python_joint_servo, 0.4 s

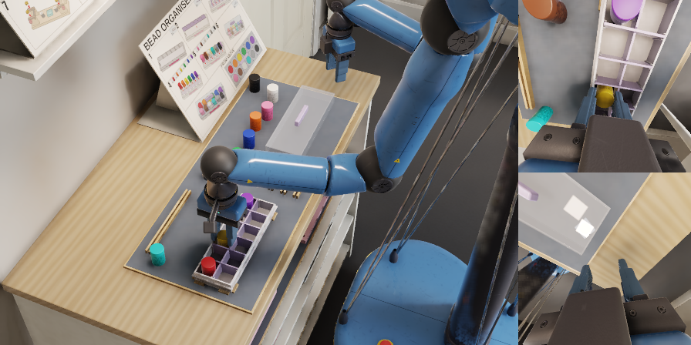R joints 0 -4 112 0 -108 -45, 403 -216 81, 0 0 -100, 70 -71 0, 46. L joints 25 8 93 0 -101 -115, 449 389 56, 0 0 -100, -100 0 0, 29. Torso joints 763. Base. Camera -40 1305 1344, 28 -63 -72, -92 -40 -1
right.servo_j([-0.001, -0.073, 1.955, -0.002, -1.885, -0.781])
right.gripper.move(0.046)
left.servo_j([0.440, 0.145, 1.623, 0.001, -1.768, -2.012])
left.gripper.move(0.029)
torso.move(0.763)
base.move(0.000, 0.000, 0.000)

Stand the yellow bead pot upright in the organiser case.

right.servo_j([0.000, -0.073, 1.957, -0.002, -1.885, -0.782])
left.servo_j([0.440, 0.143, 1.622, 0.002, -1.765, -2.012])
left.gripper.move(0.046)
